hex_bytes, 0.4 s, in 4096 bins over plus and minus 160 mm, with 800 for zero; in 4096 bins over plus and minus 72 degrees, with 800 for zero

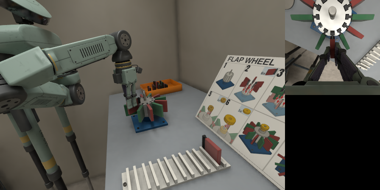R -83 217 525, 0 100 -1, 67 0 -74, 11. Base. Camera 349, -5 34 94, 99 14 0

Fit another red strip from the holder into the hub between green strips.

800800872800800800FFB800800800
